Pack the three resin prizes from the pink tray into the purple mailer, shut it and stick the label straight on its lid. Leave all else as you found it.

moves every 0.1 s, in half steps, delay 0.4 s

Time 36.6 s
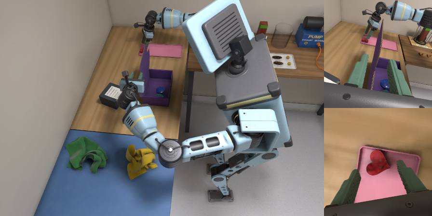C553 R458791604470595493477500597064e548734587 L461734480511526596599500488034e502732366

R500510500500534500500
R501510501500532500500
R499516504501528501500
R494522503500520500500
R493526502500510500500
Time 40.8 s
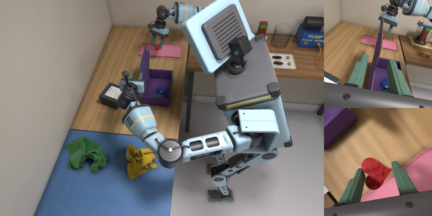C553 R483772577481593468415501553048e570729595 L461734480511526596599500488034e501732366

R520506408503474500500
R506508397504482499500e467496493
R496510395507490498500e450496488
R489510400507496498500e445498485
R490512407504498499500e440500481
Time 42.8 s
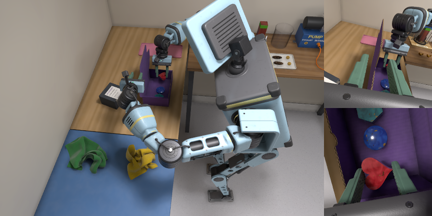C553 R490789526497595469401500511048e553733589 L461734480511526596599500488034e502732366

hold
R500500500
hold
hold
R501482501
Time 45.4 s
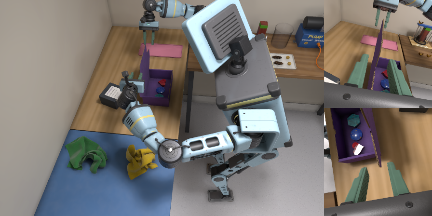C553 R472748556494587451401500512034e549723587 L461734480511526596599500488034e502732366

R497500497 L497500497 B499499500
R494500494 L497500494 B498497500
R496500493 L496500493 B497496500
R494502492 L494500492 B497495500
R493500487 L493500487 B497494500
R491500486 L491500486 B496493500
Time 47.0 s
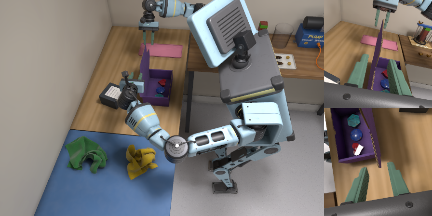C553 R472748555494587450401500512034e548723591 L461734479511526596599500488034e508733372

R484500473 L483500475 B492486500
R483500472 L483500472 B492486500
R481500471 L481502471 B491486500
R483500472 L481500471 B491486500
R484500473 L483498472 B492486500
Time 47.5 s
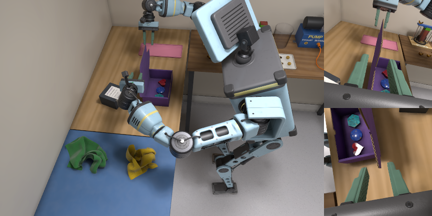C553 R472748555494587450401500512034e547722595 L461734479511526596599500488034e513733377

R481500473 L481500473 B492485500
R480500472 L481502473 B492486500
R483500475 L483500475 B492487500
R483498472 L483500472 B492487500
R484500473 L486500475e500490500 B492487500
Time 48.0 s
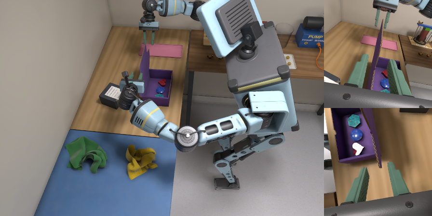C553 R472748555494587450401500512034e547722598 L461734479511526596599500488034e518733384

R484502476 L486500478 B493487500
R486500480 L484500479 B493488500
R486500480 L484500479 B494489500
R487500479 L488498480 B494490500
R488500480 L488500480 B495491500
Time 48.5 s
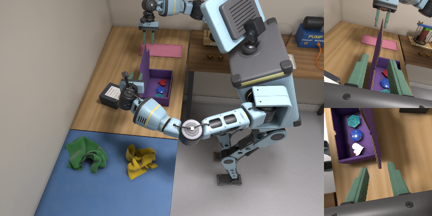C553 R472748555494587450401500512034e547721600 L461734479511526596599500488034e523732391

R488500483 L490500485 B495492500
R490500485 L490500487 B496493500
R491500486 L491500489 B496493500
R493500490 L493500487 B497494500
R496500493 L494500492 B497496500
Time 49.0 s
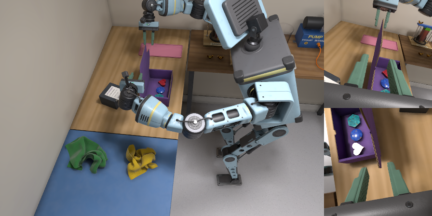C553 R472748555495587450401500511034e546721601 L461734479511526596599500488034e526731398

R496500493 L496502493 B498497500
L497502494 B499498500
R497500497 B499499500
hold
hold
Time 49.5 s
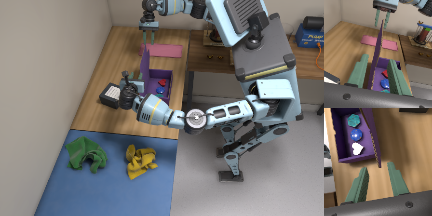C553 R472748555494587450401500512034e547721602 L461734479511526596599500488034e528730403

hold
R500500500 L499500499
hold
hold
hold
R500514492 L504504515
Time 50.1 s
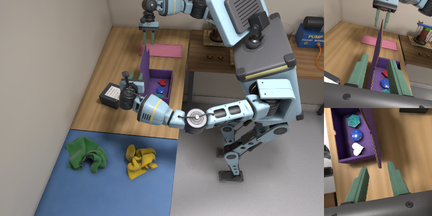C553 R472748555494587450401500512034e547720602 L461734479511526596599500488034e528730404

R498530482 L508510535
R498546473 L509514554
R497554469 L509516562
R498548470 L511514555
R498536479 L508510541
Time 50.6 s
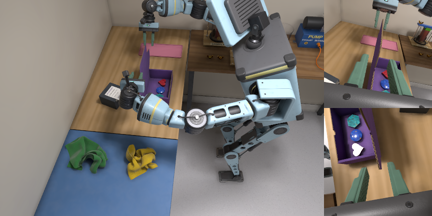C553 R472750554494587450401500512034e547721602 L462734481511526596599500488034e528731404

R500518489 L502506521
hold
hold
R499500501500502500466 L501500499500500500466
hold
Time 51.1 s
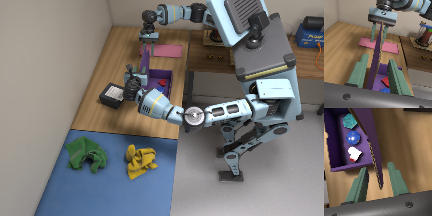C553 R471762547495587450401500511034e545727601 L464738495511526596599500488034e527733409

L500500500
hold
hold
hold
hold
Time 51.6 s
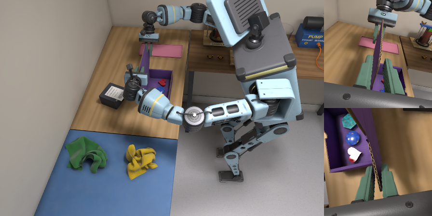C553 R471762547494587450401500512006e545727601 L464738495511526596599500488012e527733409

hold
L503500500500500508500
L506500500502500518500
L510500498505500527500
L511500497503500534500
L511502497505500538500
R503500500500500500500 L513504498505500538500
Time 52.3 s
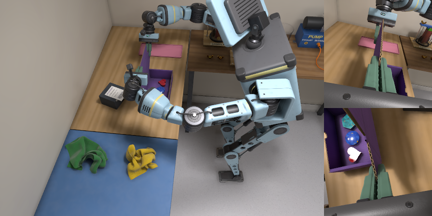C553 R471762547494587450401500512002e545727601 L465738495511526596599502488002e527734409

L511504500505500538500
L510504498505500538500
L510506498505498538500e512516473
L510508498505498538500
R501500499 L510508498505498538500
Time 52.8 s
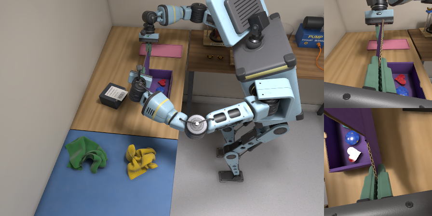C553 R471762547493587451401499513002e546727601 L468739495504525597594532488002e530738400

L510508498505500538500
L507508498505500538500
L507508498505498538500
L506510500505498538500
L506510500505498538500
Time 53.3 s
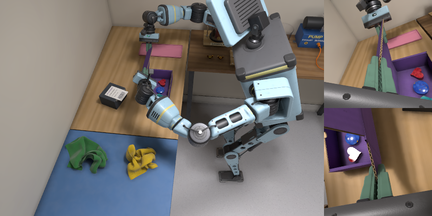C553 R471762547493587451401499513002e546727601 L471740494496520598577563491002e533743394

L506512500505498538500
L504512499505498538500
L503512500505498538500
L501512501505498538500
L501512501505498538500e510530504
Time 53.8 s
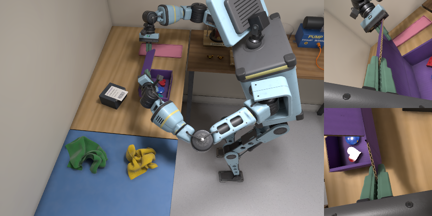C553 R471762547493587451401499513002e546727601 L473743494490513599551586494002e537751391

L500512500505498538500e511528506
L500512500505498538500
L499512501503498537500
R500502500 L499512501503498531500
L497506500503498523528
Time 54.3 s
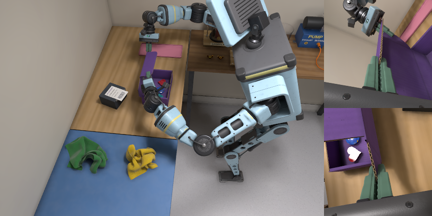C553 R471762547493587451401499513002e546727601 L474747494487505599518598498002e540761392

L500500497502498507500
L500496494500498492500
L503496489497500477500
L501490482495500470500
L503486477495500465500
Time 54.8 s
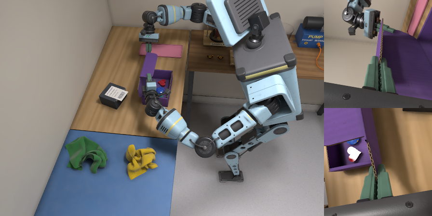C553 R471762547493587450401500513002e546727601 L474749494487497599489599501004e542768395

L502486475497500463500
L502484469495500465500
L500482463494500463500
L499480460495500462500
L500482463494500463504
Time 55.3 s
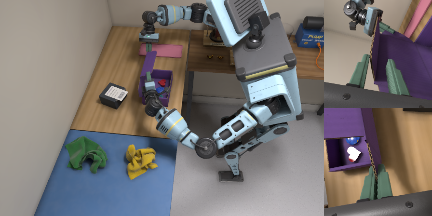C553 R471762547493587451401499512002e546727601 L475747490486503599510600499030e542763390

L495488470491496466500
L490496479485492469500e494450483
L486504489480490472500
L484508493477488475500
L486510495477488475500
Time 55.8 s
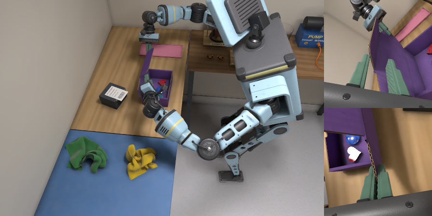C553 R471762547493587450401500513002e546727601 L475742480488512599544590494031e542753383

L484510493476488473500
L484510496476488473500
L486508495476488473500
L487508493477488475500
L487510493477488475500
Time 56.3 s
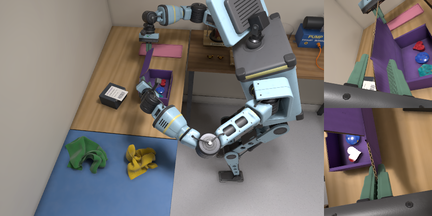C553 R471762547494587450401500512002e546727601 L471743477485533593567573485034e540740380

L486510495476488473500
L486508495476488473500
L487508493477488475500
L489508492476488476500
L489508492474488475500
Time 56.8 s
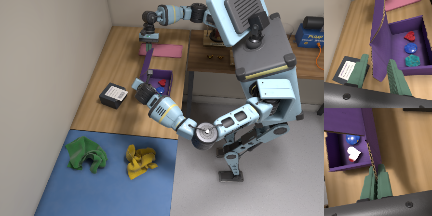C553 R471762547494587450401500512002e546727601 L467746475487557581585549479034e536729386

L490508493476488473500
L490508493477490475500
L490506493480490478500
L491504494483492483500
L494502497489494489500
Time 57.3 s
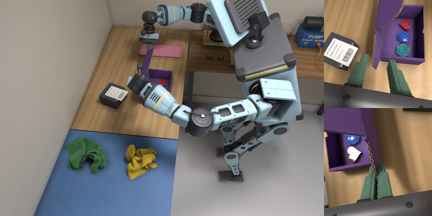C553 R471762547494587450401500512002e546727601 L464748473495576564596522481034e531719397

L499502499494496494500
hold
hold
hold
L499514510500502500500
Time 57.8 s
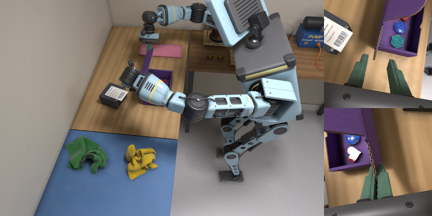C553 R471762547494587450401500512002e546727601 L461749471505586550599501488034e528715412

L499530518500504500500
L498546528
L498552531500502500500
L500548528
L502534521
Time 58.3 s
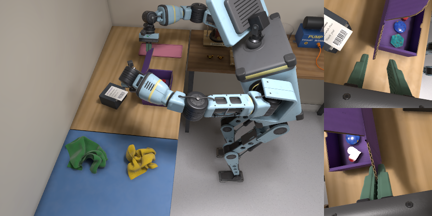C553 R471762547494587451401500513002e546727601 L461751472506587550599500488034e527715413

L502518510
hold
L500500500
L500500500500500500466
hold
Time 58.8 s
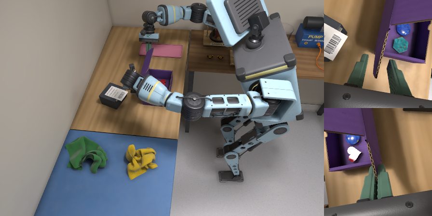C553 R471762547494587450401500512002e546727601 L461763479507587549599500486034e526721417

hold
hold
hold
hold
hold
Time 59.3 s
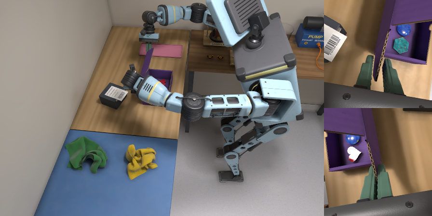C553 R471762547494587450401500512002e546727601 L461764479507587549599500486010e526722417

hold
R503500500500510500500 L503500500500490500500
R507500498500520500500 L507500501500480500500
R508500497500528500500 L510500501500472500500e511484455
R510500496500534500500 L511500500500466500500e512484450
R511500494500536500500 L513498501500464500500e512482456
R511500494500536500500 L511500503500464500500
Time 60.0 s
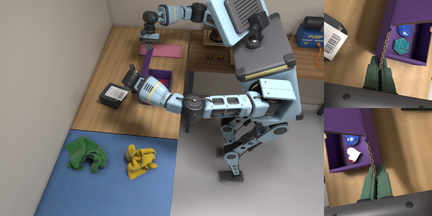C553 R471762547491587451402500518002e546727602 L462764480504587550600500491002e526722415

R508500494500536500500 L510498504500464500500
R510502493500538500500 L511502506501462499500
R508498491500538500500 L511498506501462499500
R508498491500536500500 L511498506500464500500
R508500491500536500500 L510498507500464500500
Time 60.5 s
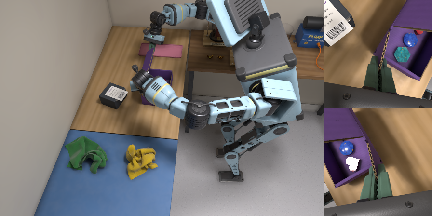C553 R474762546476587456412500548002e552726609 L465764480488587549597500523002e529717403

R507500490500536500500 L509500508500464500500
R506500489500536500500e497484497 L509500508500464500500
R506500489500536500500e493480490 L507498510500464497500e506468514
R506500489500536500500 L509498511500464497500
R503498489500536500500 L506498511500464500500
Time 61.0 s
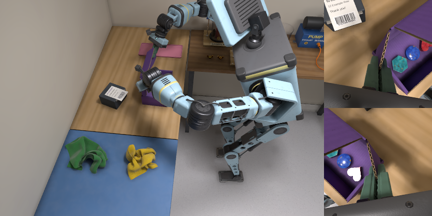C553 R477762544462586467435500576002e555725612 L468764481472586542583500556002e532711398

R504504487501536499500 L507506513500464500500
R503498486500536500500 L506498511500464500500
R503498486500534500500 L506498511500464500500
R500498486500536500500 L504498513500464500500
R500500486500536500500 L503500514499464499500
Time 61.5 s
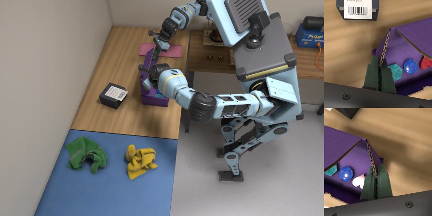C553 R478762541453587482465500594002e554721610 L470764483459586530559500581002e533703402

R500500486501534501500 L503500514500466500500
R500500486501534504500 L506500514503466503500e501480542
R505502486502532510500e483490472 L509502514503468508500e503480540
R514506488502520521500 L516506510503480520500e503488517
R521510493505506532500 L523510503505494530500e506488500
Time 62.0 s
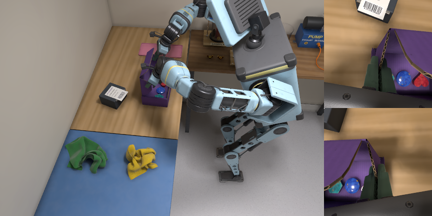C553 R479762538450587499499500600002e549719604 L471764486452586513527500596002e533698410

R524514493506500534500 L525514500505500532500
R523516494506498534500 L524516501505502532500
R520516494505498532500 L521516501503502531500
R518518496505498530500 L518518501502500530500
R517520494505500530500 L517520503502500530500e489518520
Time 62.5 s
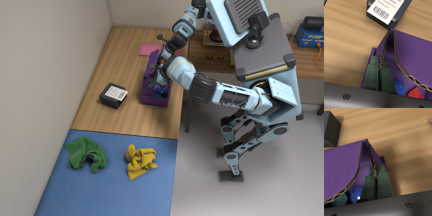C553 R483764536436576512519501598002e546718601 L475766487435576506507499600002e534694416

R517522494505500530500 L517522503503500528500
R517524494506500528500e490524487 L516522501503498528500
R515526493505500527500e483496475 L513524501502498527500
R513524490505500521500e471442449 L510522501500498523500
R510522493504500515500e466406423 L507518501499500518500
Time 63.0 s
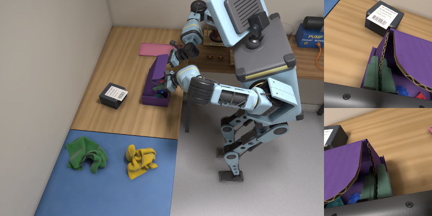C553 R488769535417554515520503598002e546725602 L481770486416554508507497600002e532697417

R507520496506500514500e469406408 L506518503497500517500
R507520498504500513500e475428408 L504518504499498516500
R504518499506500511500e479456418 L504516504499498513500
R501512501506500506500e489476448 L501510504496498507500
R500506500503500500500
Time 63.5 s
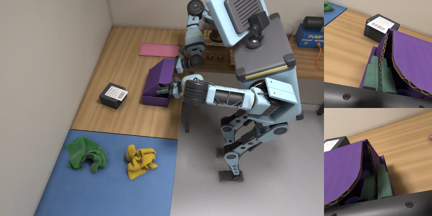C553 R491774535407532518521505598002e541717591 L484776485406532508507495600002e528706423

hold
L497502503496500499500
hold
hold
R499504499503500497516
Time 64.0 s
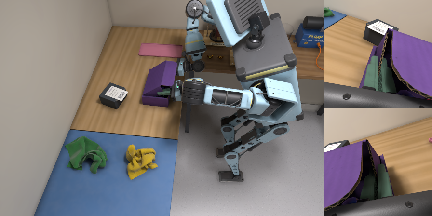C553 R492777535405523519520505598002e537706575 L485778485403524507506494600003e527711427

hold
hold
hold
R500498500
R514494497
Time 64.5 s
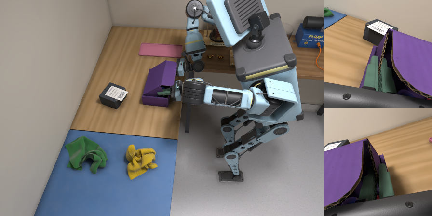C553 R492777534405524518520504598013e537706575 L485778486403524508507495600002e527711427

R532492495500502497500
R549490495497510489500e503492497 Le500500503
R559490499494516477500e504488501 Le499500504
R546496519493522473500e512486522
R525502546491524472482e522486549
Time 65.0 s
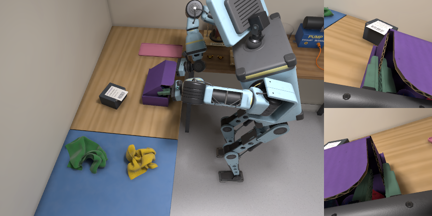C553 R494776534405525519520504598019e537706575 L485778486403524508507495600002e527711427

R505502552488518472500
R492496543484508473500
R483492526480498475500
R477486509476490476500e553494586
R476484502476486476500e552512581
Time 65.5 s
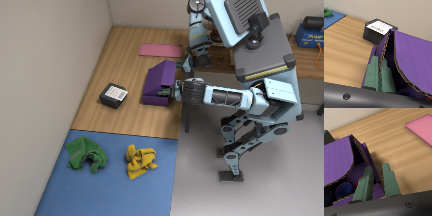C553 R506775540417546532537503593010e539703580 L485778486403524508507496600002e527711428

R475484503476484476500
R475484503474484478500
R473482502474484478500
R476482502474484478500
R476480502474484478500
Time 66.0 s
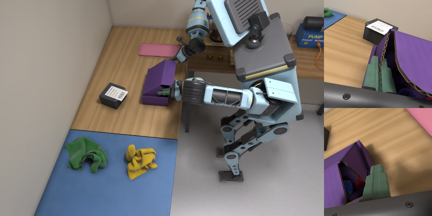C553 R500772544430569515534514593000e553701602 L485778486403524507507496600002e527710428

R476480502474484478500
R476482499476484476500
R476486488477486478500
R474492475476486479500
R473500459474484478500
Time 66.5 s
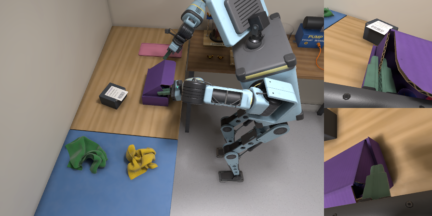C553 R494766545446583486524531592000e564703614 L485778486403524507507496600002e527711428

R470506445474484478500
R469508437474484478500
R469508437474484478500
R469508437476484476500
R471508438476486476500 L497502500500498500516
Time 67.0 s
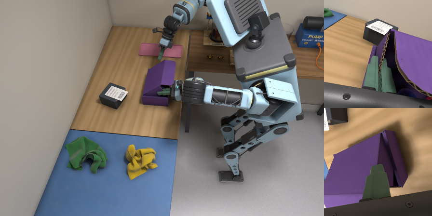C553 R486764538468586460520547586000e561707614 L485778486403524507507496600002e527711428

R481512445479488482500
R491518458483490486500 L501500501
R504522473490494490500 L517494500499500499500
R517526486e500508500 L534490497499502496500
R514520494 L555488495498502487500
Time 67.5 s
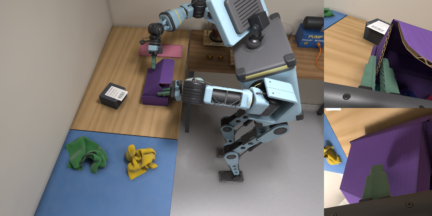C553 R478766521494578438520562576000e546718600 L485778486403524507506496600016e527711428

R507512498 L569492495497504475500
Re501500501 L562500496497504466500e510470476
Re501496501 L550506501497504463500e510470479
L544510504495502462500
L542510502494502463512
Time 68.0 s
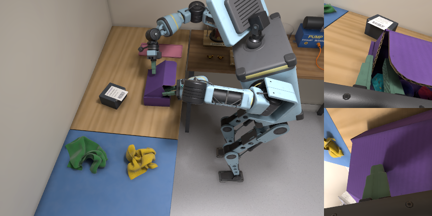C553 R480770516501574432521566572000e543723596 L494777485405532508507497600018e527709427

L538506504494504463500
L534504505494504463500
L524500510494502463500e508480483
L517496514495502462500e510478487
L513492515495502462500
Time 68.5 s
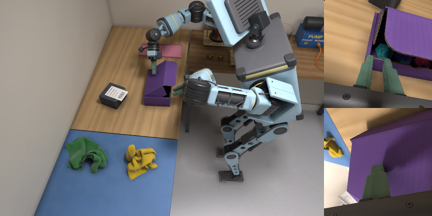C553 R480770516501573432521566572000e543722596 L508778485422562508509498600025e530702420

L510490515494502463500
L510490515495502465500
R503506500 L510488515497502463500
R504508501 L510488515495502462500
R504510501 L512488514494502463500
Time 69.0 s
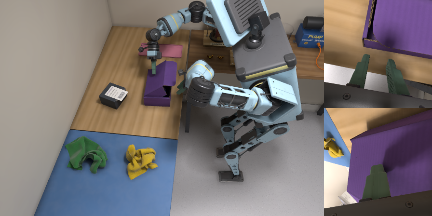C553 R480770516500574432521566572000e543722596 L514777489449586506511500599030e532697416

R504510501 L512488514494502463500
R504510501 L512488514494502463500
R506510500 L510488515494502463500
R504510501 L509488514494502466500
L509488511497502475500
